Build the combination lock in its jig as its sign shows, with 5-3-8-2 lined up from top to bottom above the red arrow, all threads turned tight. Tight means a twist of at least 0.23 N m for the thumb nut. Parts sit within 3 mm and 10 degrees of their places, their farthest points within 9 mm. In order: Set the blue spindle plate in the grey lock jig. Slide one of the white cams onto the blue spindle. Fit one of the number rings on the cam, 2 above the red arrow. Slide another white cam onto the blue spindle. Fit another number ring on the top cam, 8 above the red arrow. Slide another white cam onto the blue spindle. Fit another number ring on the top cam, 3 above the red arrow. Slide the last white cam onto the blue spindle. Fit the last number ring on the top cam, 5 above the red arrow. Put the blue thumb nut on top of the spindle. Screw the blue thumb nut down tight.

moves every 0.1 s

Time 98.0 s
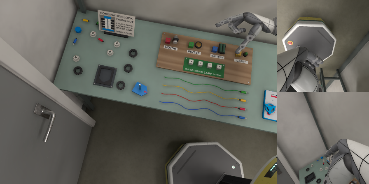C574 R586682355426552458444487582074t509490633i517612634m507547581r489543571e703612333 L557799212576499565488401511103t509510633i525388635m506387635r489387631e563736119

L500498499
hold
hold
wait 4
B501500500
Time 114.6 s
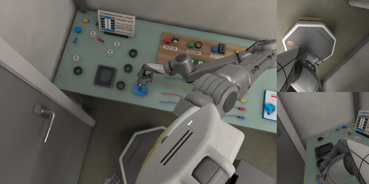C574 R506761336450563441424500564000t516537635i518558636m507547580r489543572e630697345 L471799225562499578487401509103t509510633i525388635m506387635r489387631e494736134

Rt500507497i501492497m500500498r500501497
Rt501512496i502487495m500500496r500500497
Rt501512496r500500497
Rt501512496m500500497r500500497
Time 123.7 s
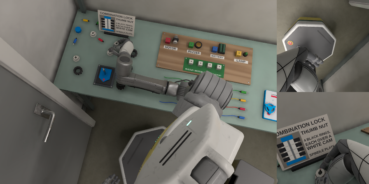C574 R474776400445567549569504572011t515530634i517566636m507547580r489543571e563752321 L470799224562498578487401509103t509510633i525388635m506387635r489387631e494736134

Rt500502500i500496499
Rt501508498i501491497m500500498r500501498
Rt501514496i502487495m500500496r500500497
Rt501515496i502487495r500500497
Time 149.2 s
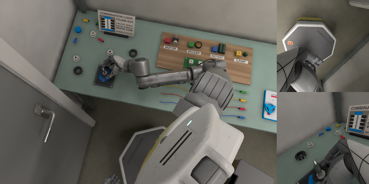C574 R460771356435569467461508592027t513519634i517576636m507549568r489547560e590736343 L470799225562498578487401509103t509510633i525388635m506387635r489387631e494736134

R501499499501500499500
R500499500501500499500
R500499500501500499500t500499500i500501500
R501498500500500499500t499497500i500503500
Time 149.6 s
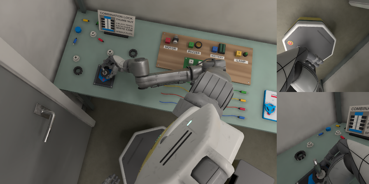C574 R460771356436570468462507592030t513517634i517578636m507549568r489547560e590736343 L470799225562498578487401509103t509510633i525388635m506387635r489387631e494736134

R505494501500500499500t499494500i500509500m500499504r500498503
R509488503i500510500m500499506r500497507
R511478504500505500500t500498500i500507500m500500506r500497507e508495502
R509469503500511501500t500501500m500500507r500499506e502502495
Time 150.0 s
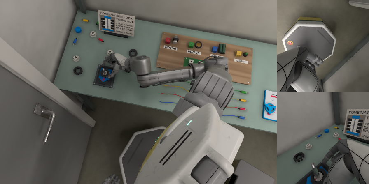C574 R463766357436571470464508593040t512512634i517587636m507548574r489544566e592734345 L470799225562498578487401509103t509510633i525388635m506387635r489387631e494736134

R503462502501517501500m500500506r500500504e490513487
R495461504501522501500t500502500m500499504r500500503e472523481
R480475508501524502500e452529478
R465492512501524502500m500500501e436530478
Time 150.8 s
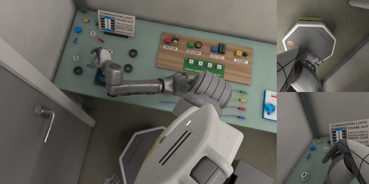C574 R441756368428568515525505597038t513514634i517588636m507547580r489544571e553750329 L470799225562499578487401509103t509510633i525388635m506387635r489387631e494736134

R462522512502521501500e441500482
R469527510501519501500e451495491
R479525507501516501500e464492501
R488519505501511500500e475494501
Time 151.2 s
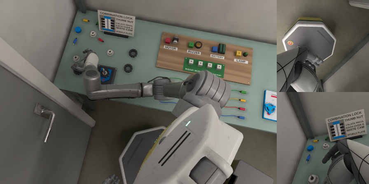C574 R428766373434567535550504587038t513514634i517588636m507547580r489544571e533748325 L470799224562498578487401509103t509510633i525388635m506387635r489387631e494736134

R495510503501506500500e487497499
hold
hold
hold
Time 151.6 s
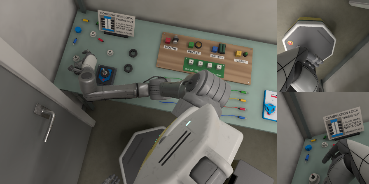C574 R426769374436567539555503584038t513514634i517588636m507547580r489544571e529748325 L470799224562498578487401509103t509510633i525388635m506387635r489387631e494736134

R501500500
hold
R501500500
R501500501
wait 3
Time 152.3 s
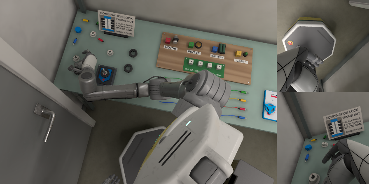C574 R426769374436567539554503584038t513514634i517588636m507547580r489544571e529748325 L470799224562498578487401509103t509510633i525388635m506387635r489387631e494736134

R496504503t500501500i500497500
R492510506t501502500i500495500
R488512508
R488513508t501502500i500495500
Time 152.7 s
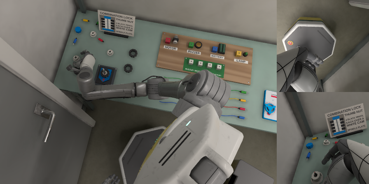C574 R423773376437567539555503584034t513515634i517584636m507547580r489544571e526747325 L470799224562498578487401509103t509510633i525388635m506387635r489387631e494736134

R491510507t501502500i500494500
R495506505t501502500i500494500
Rt501503500i500494500
Rt501504500i500494500
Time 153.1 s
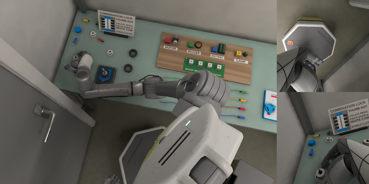C574 R420776378437567539555503584028t513518634i517577636m507547580r489544571e523745326 L470799224562498578487401509103t509510633i525388635m506387635r489387631e494736134

Rt501504500i500494500
Rt501504500i500494499
Rt501504500i500494499
Rt501504500i500495500
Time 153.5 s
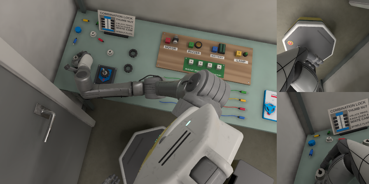C574 R420776378436567539554503584019t514523634i517569635m507547580r489544571e523745326 L470799224562498578487401509103t509510633i525388635m506387635r489387631e494736134

Rt501504500
Rt501504500i500496500
Rt501504500i501495500
Rt501504500i501495500
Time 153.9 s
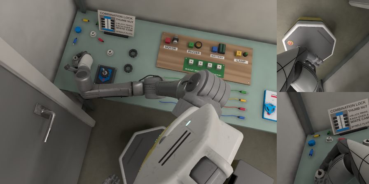C574 R420776378436567539554503584013t515527634i517565636m507547580r489544571e523745326 L470799224562498578487401509103t509510633i525388635m506387635r489387631e494736134

Rt500502500i500498499
Rt501507498i501493497m500500498r500500499
Rt501513497i502488496m500500496r500500497
Rt501514496i502487495
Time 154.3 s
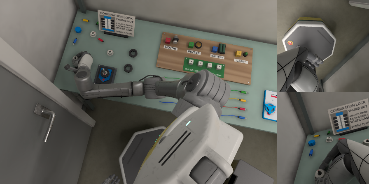C574 R420776378436567539554503584011t515529634i518563635m507547578r489544570e523745326 L470799224562498578487401509103t509510633i525388635m506387635r489387631e494736134

Rt501514497i502486496m500500497r500500497
Rt501515496i502486495m500500497r500500497
Rt501514497m500500497r500500497
Rt501514497m500500497r500501497
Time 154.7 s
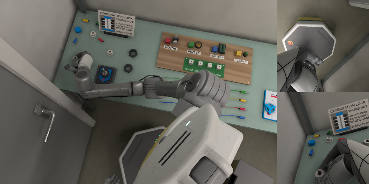C574 R420776378436567539554503584010t515529634i518563635m507548574r489544566e523745326 L470799224562498578487401509103t509510633i525388635m506387635r489387631e494736134

R501499500t501515496m500500497r500501497
Rt501515496m500500497r500501497
Rt502515496m500500497r500501497
Rt502515496m500500497
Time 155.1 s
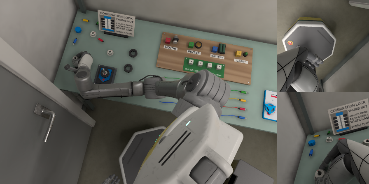C574 R420776378436567539554503584010t515529634i518562635m507548570r489545562e523745326 L470799224562498578487401509103t509510633i525388635m506387635r489387631e494736134

R501499500t502515496m500501498r500501499
Rt502515496m500501498
R501495500499497500500t502515496
R502488501499492500500t502515496
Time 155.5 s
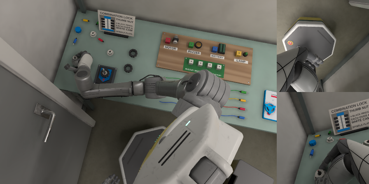C574 R419775378435567536552504586011t515529634i518563635m507549567r489546561e524745326 L470799224562498578487401509103t509510633i525388635m506387635r489387631e494736134

R504485502500487500500
R505486501500484500500e526500520
R506489500500482501500
R507491499500481501500
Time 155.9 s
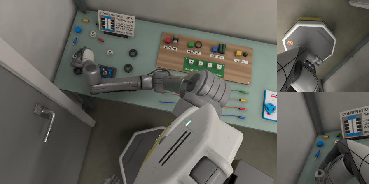C574 R421770377428567520530504595010t515529634i518563635m507549567r489546561e534746333 L470799224562498578487401509103t509510633i525388635m506387635r489387631e494736134

R508491499500481500500
R509492498500481500500
R510493497500481501500e531490525
R511494497499481500500
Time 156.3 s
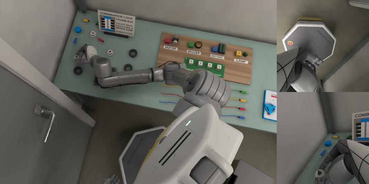C574 R424767375426567500503503600010t515529634i518563635m507549567r489546561e547743343 L470799224562498578487401509103t509510633i525388635m506387635r489387631e494736134

R511494497499481500500
R511494496499481500500
R511494496500480500500
R510493496500480501500
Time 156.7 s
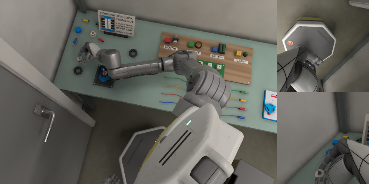C574 R429765373429567479474504597010t515529634i518563635m507549567r489546561e558737353 L470799224562498578487401509103t509510633i525388635m506387635r489387631e494736134

R510494496500481501500e520472531
R510494497499481500500e517468533
R510494497499481500500e513467532
R510494496500481500500
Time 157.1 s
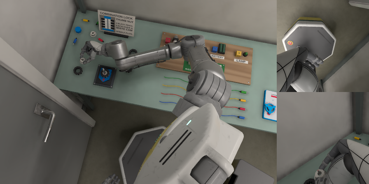C574 R433763370437567460449504586010t515529634i518563635m507549567r489546561e565725366 L470799225562498578487401509103t509510633i525388635m506387635r489387631e494736134

R510494496500481500500
R509493496500481500500
R509493496500481499500
R509493496500481499500
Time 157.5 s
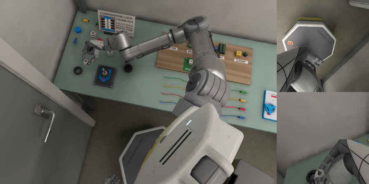C574 R437760367451567444427504568010t515529634i518563635m507549567r489546561e567708378 L470799225562498578487401509103t509510633i525388635m506387635r489387631e494736134

R508493496499481500500
R508494496499481500500
R508494496500481499500
R509493496501481499500
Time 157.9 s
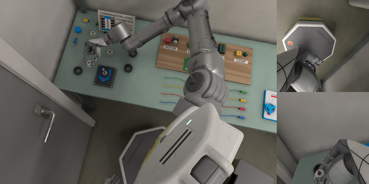C574 R441758364468567433411504546010t515529634i518563635m507549567r489546561e559686389 L470799225562498578487401509103t509510633i525388635m506387635r489387631e494736134

R509493497500481500500
R508493497500481500500
R508493495501481499500
R508493494501480499500
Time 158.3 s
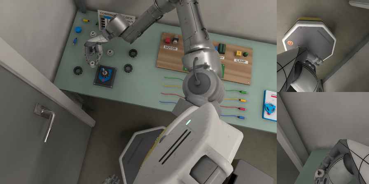C574 R446756362487567427402503520010t515529634i518563635m507549567r489546561e544667392 L470799225562498578487401509103t509510633i525388635m506387635r489387631e494736134

R508493494500480499500
R508494494500480499500
R508494494501480499500
R507494493501480499500
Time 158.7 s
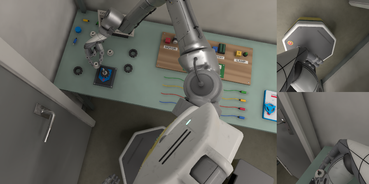C574 R450754360509567426400504492010t515529634i518563635m507549567r489546561e532660391 L470799225562499578487401509103t509510633i525388635m506387635r489387631e494736134

R507494492500481499500
R507495492500481500500e480503495
R508495493500480500500e484507495
R509497493500480499500e485511495
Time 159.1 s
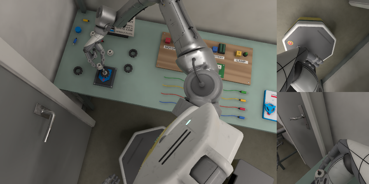C574 R454752357529567432407504464010t515529634i518563635m507549567r489546561e525660389 L470799225562499578487401509103t509510633i525388635m506387635r489387631e494736134

R508498493501481499500e483510495
R507500492501482500500e482508494
R505499494500486500500e486506494
R503499496e492506497
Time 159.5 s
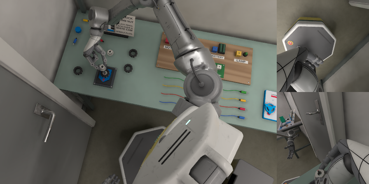C574 R457752355544567440417505445010t515529634i518563635m507549567r489546561e519663387 L470799224562498578487401509103t509510633i525388635m506387635r489387631e494736134

hold
hold
hold
R501504500
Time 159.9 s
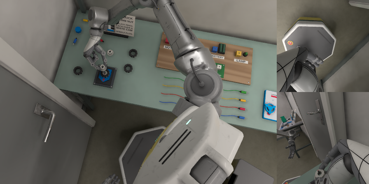C574 R458752355544567440417505444010t515529634i518563635m507549567r489546561e519664387 L470799225562499578487401509103t509510633i525388635m506387635r489387631e494736134

R501508499
R501509499
R501509499
R501509499
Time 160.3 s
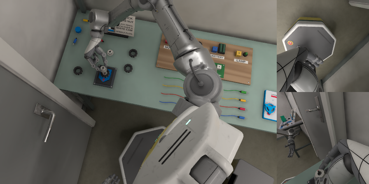C574 R458757355544567440417505444010t515529634i518563635m507549567r489546561e518667386 L470799225562499578487401509103t509510633i525388635m506387635r489387631e494736134

R501509500
R501513500
R501517499
R501518499
